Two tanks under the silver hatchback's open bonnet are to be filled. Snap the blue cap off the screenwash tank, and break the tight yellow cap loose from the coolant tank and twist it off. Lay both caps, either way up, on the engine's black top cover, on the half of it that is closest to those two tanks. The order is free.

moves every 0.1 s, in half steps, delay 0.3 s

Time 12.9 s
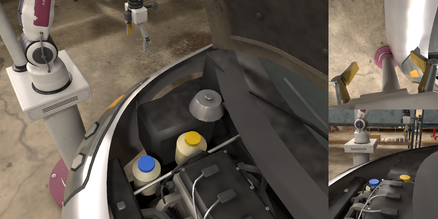C548 R476676514500600500554500416144

hold
R506502490500510500500
R514504474500526500494
R529508450500552500500
R541512426500576500495
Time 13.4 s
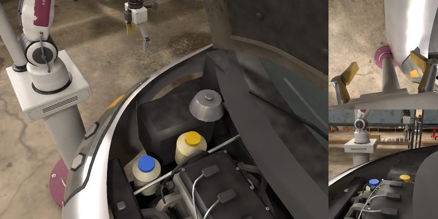C548 R476676514500600500554500416144

R554516402498598500500
R561518388498612500495
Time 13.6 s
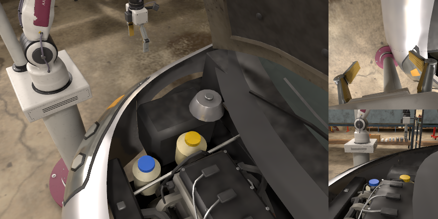C548 R477676511500600500547500412138

R565520381498620500500
R566520378498622500495
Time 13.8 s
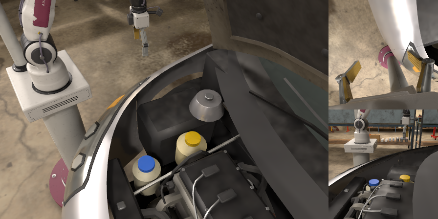C548 R481677505500600500526500403133

R566520378498624500500
R568520378498624500495
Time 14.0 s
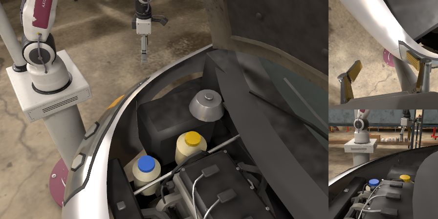C548 R486679495499600500492500400128

R568520376498624500500
R568520376498624500495
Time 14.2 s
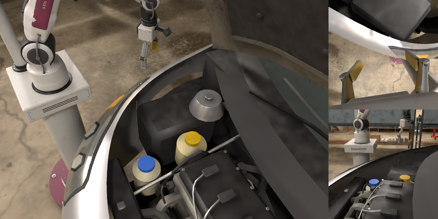C548 R492681485498600500457500410123

R568520376498622500500
R568520378498622500495
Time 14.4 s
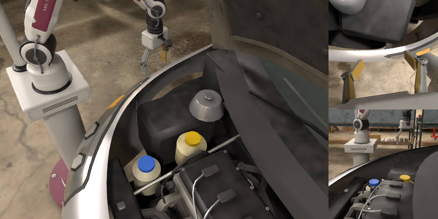C548 R497682475498600501427499431117

R568520378498622500500
R566520378500624500495
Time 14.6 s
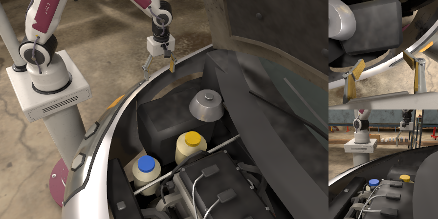C548 R503684464498600502408498462112

R568520378500624500500
R568520378500624500495
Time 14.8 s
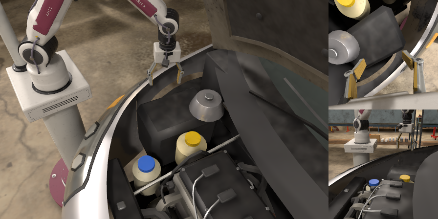C548 R509686454498600502400498497107

R568522378500624498500
R566524378499624496497
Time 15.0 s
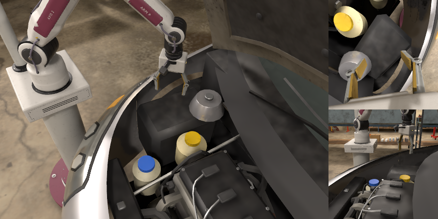C548 R514687443498600503406497533102

R565536383499618496500
R563552389499610496500
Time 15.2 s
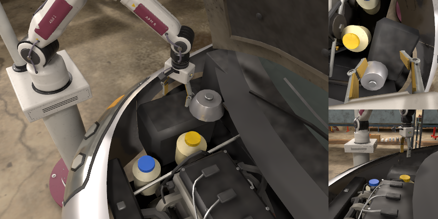C548 R520689433499600504424496565097

R554574412500590498500
R539592441500568500500
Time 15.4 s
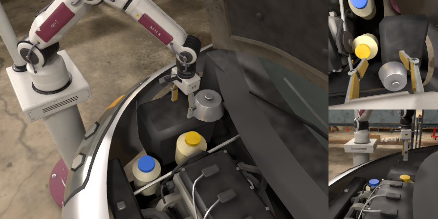C548 R526691422501600504452497588094

R524592471500546500500
R512576489500530500500
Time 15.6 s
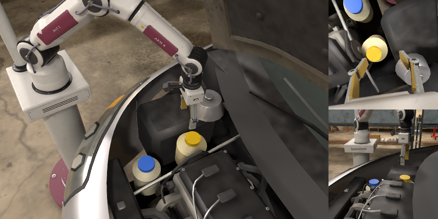C548 R531696413503600504483497598094

R504548499500518498500
R502524501
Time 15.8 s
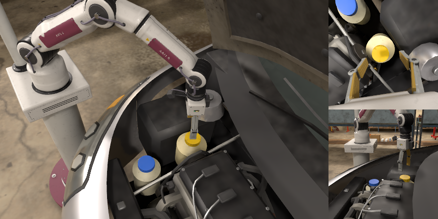C548 R534703408503600504502496600094

R500508502
hold
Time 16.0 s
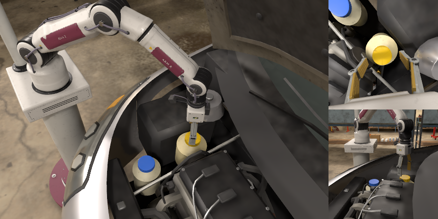C548 R535710407503600504511496599094

hold
R500502500500500500492
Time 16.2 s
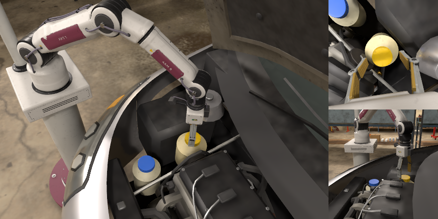C548 R535712407503600503513496599094

R503518497
R505534495
R507540494
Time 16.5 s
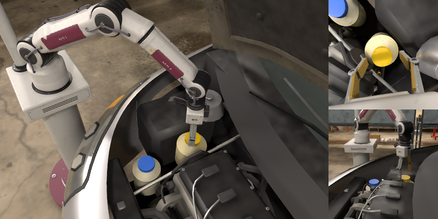C548 R535712407504600503513496599094

R505534495500500500460
R503520497498500500460
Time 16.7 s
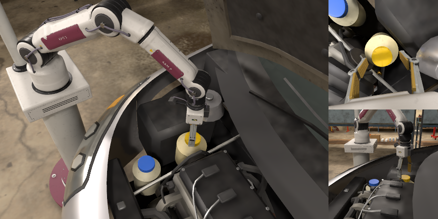C548 R535712407504600503513496599094

R502510500498500500460
R500510502500500500490
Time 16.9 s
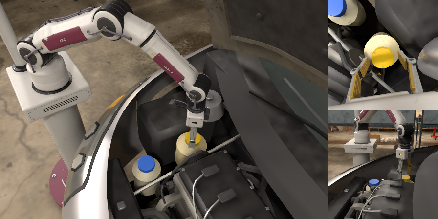C548 R536716407503600503513496599086

R500510502500498500490
R502510501500484500490
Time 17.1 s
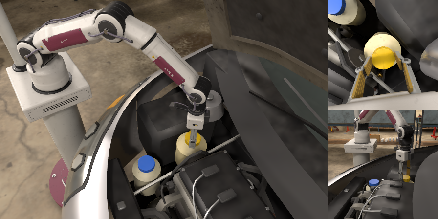C548 R536717406503600503513497599067

R502510501498468499500
R502508501498442499500
R502508501497418497500
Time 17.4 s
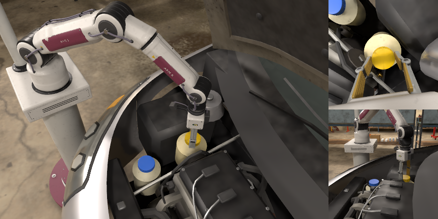C548 R536717406503600503513496599066

R502508501497398497500
R500508502495388495500
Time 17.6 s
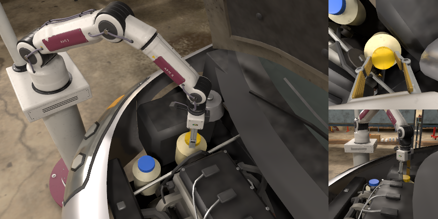C548 R536717406503600503511497599066

R501508504494384493500
R501508504494388493500
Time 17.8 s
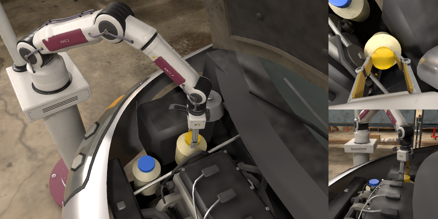C548 R536717406503600504493497600066

R501508504492390494507
R501508504492390492500
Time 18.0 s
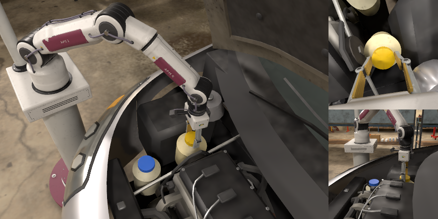C548 R536717406502600504462497593066

R501508504494388491500
R499506504494388491500
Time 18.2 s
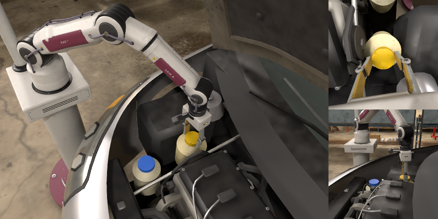C548 R536717406502600505434497575066

R499504504497388495500
R499504504497390495500
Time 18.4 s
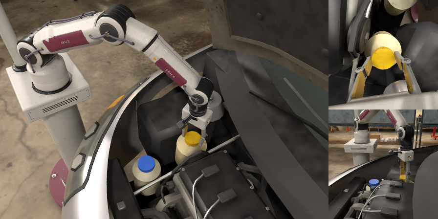C548 R536717406501600504414499551066

R499504504497390495500
R499504504497390495500
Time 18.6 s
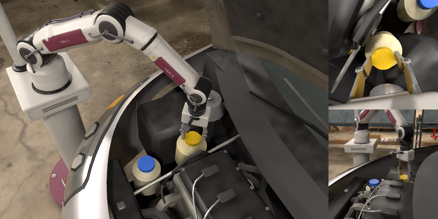C548 R536718406503600503402502521067

R499504504497388497500
R497504505497388497500
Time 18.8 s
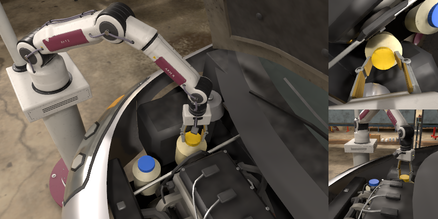C548 R536718406502600503401503489067

R497504505498388499500
R497504503498390499500
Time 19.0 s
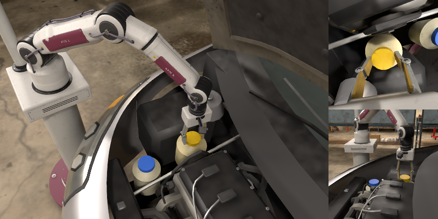C548 R537718406503600502409503459067

R497504503498390500500
R497504503496388501500
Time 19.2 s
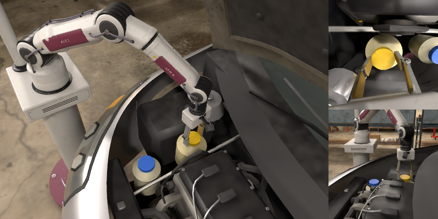C548 R537718406503600502427503432067

R497504503494386501500
R497504503494386501500
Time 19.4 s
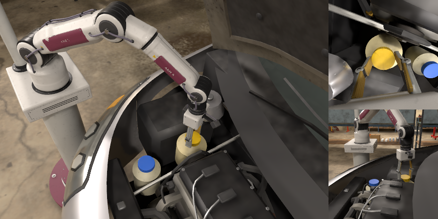C548 R537718406503600502452503412067

R497502503494388501500
R496502501494388501500
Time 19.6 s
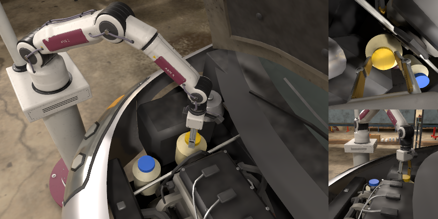C548 R537717406503600503483503402067

R496502501494388501500
R496502501494388501500
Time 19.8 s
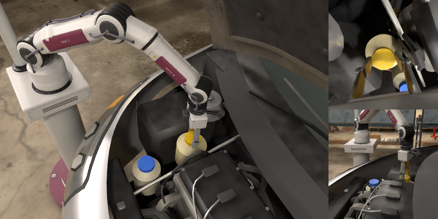C548 R537718406502600502516502401067

R496502501496390499500
R498502500496390499500
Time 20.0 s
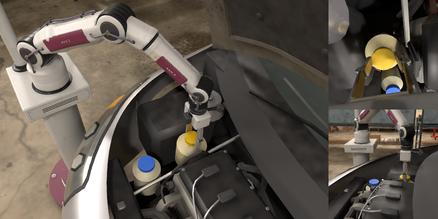C548 R537718406501600502546501411067

R498502500498390499500
R498502500498388499500
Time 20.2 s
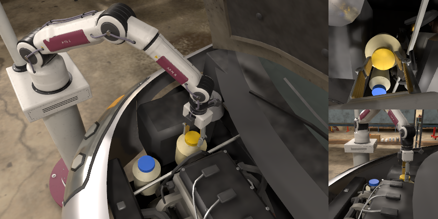C548 R537718407500600501572501431067

R498502500500390498500
R498500500500390498500
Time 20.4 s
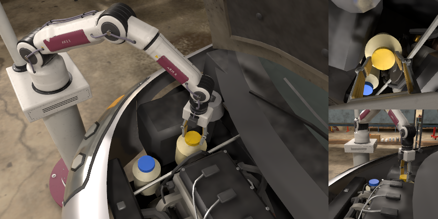C548 R537718407500600501590501457067

R498498499500394500500
R498492500500404500500
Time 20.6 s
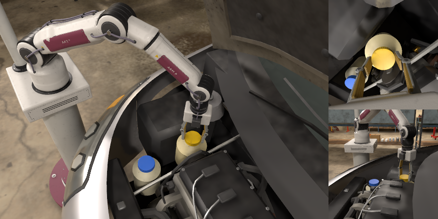C548 R537717407500600500599500487067

R500478500500426500500
R500462500500450498500
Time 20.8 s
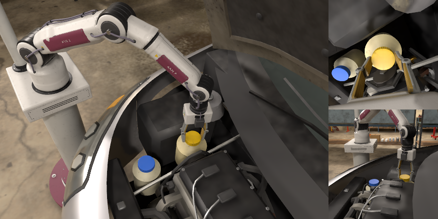C548 R537717407500600500598500519067

R500448500
R500446500497490497500
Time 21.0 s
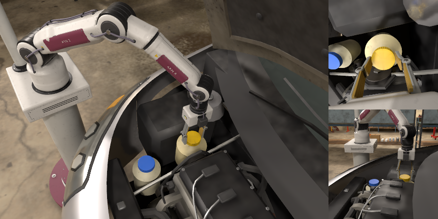C548 R536717407500600500588500548067

R500450500
R500464500
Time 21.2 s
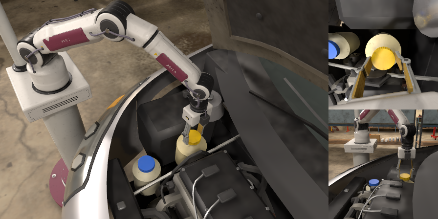C548 R536715407500600500578500563067

R500478500
hold
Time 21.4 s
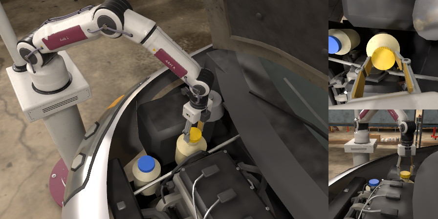C548 R536710407501600500575499566067

hold
hold
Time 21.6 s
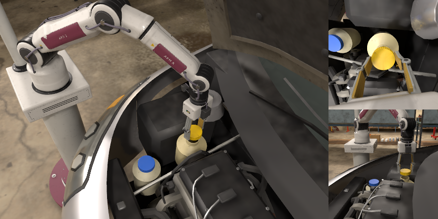C548 R536706407502600499575499566067

R506486492502528493500
R513472484505558488500
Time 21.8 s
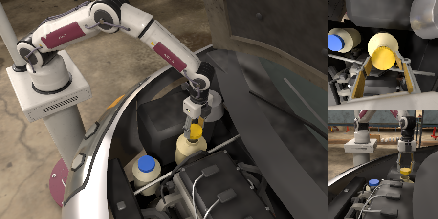C548 R536705407502600499575499566067

R521456470511592485500
R527454460517610485500
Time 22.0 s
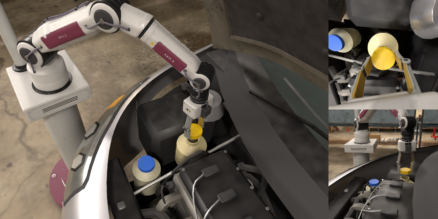C548 R536705407502600499575499566067

R535462450525620485500
R542472444529622484500
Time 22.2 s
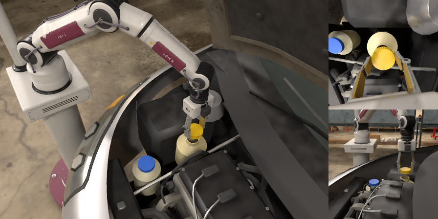C548 R537703406505600500583496556067

R545484439533622485500
R547488439534622487500
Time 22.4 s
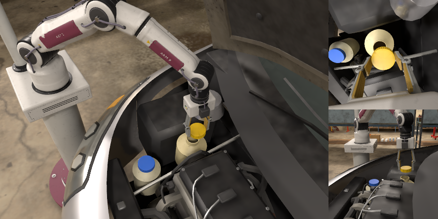C548 R539699403509600501596491528067

R545494439532620490500
R543500440531618492500
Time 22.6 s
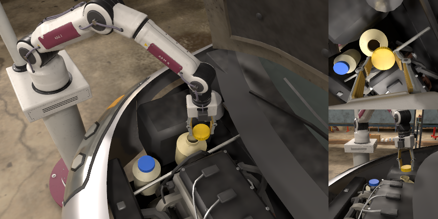C548 R542696398515599505599486491067

R539504443527612493500
R538506445523608494500
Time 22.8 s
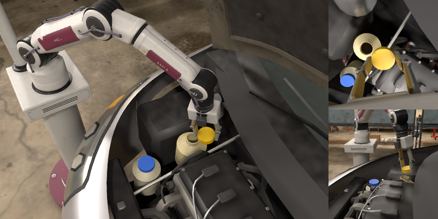C548 R546695393521597509588485456067

R535512450517592496500
R528528456510564500500
